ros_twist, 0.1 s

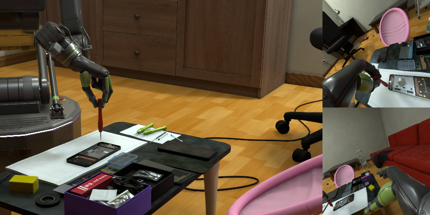R 580 -169 519, 6 86 -50, 97 6 22, 96, tips 15 -12 123, 21 106 124, 4 106 125, -13 107 122, -28 104 102. L 516 256 401, 9 10 -99, -15 -98 -12, 0, tips 13 -41 124, 24 -56 126, 6 -54 125, -11 -43 56, -22 -42 51. Camera 1878 70 796, -93 25 -28, 26 97 2

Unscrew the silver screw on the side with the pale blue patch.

right_twist: {linear: {x: 0.000, y: 0.000, z: 0.000}, angular: {x: 0.00, y: 0.00, z: 0.00}}
right_gripper: {position: 0.096}
right_thumb: {thumb_x: 0.000, thumb_y: 0.000, thumb_z: 0.000}
right_index: {index_x: 0.000, index_y: 0.000, index_z: 0.000}
right_middle: {middle_x: 0.000, middle_y: 0.000, middle_z: 0.000}
right_ring: {ring_x: 0.000, ring_y: 0.000, ring_z: 0.000}
right_little: {little_x: 0.000, little_y: 0.000, little_z: 0.000}
left_twist: {linear: {x: -0.010, y: 0.003, z: 0.000}, angular: {x: -0.03, y: 0.01, z: -1.76}}
left_gripper: {position: 0.000}
left_thumb: {thumb_x: 0.000, thumb_y: 0.000, thumb_z: 0.000}
left_index: {index_x: 0.000, index_y: 0.000, index_z: 0.000}
left_middle: {middle_x: 0.000, middle_y: 0.000, middle_z: 0.000}
left_ring: {ring_x: 0.000, ring_y: 0.000, ring_z: 0.000}
left_little: {little_x: 0.000, little_y: 0.000, little_z: 0.000}
